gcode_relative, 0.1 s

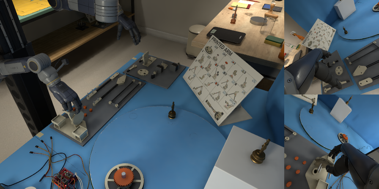R 326 -76 130, 0 0 -100, 100 -5 0, 31, tips 15 24 124, 24 70 125, 6 70 125, -10 40 66, -21 39 59. L 317 393 251, 0 0 -100, -100 0 0, 96, tips 15 12 123, 21 -106 124, 4 -106 125, -13 -107 122, -28 -104 102. Base. Camera 951 -543 816, -38 66 -65, 87 50 -1

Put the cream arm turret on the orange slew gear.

T1 G91 G1 X-0.2 Y0.5 Z-5.2 A0.0 B0.0 C0.0 S30.6
